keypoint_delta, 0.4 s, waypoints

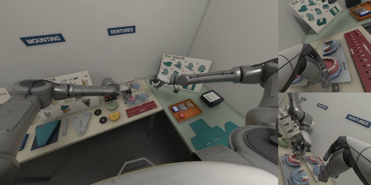R 105 506 523, -47 85 24, -76 -52 39, 6, tips 17 35 123, 19 66 124, 7 47 80, -10 44 71. L -98 639 504, 10 99 -10, -74 1 -67, 0, tips 18 -39 122, 19 -62 124, 7 -47 75, -11 -44 66. Base. Head -12 48. Camera 1525, 0 75 66, 100 0 0

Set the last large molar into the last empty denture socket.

R500500500496497502503502498t499499500i500500500m500500500r500500500 L500507499496501499503500505t499497499i500501499m500500500r500500500 B500500500
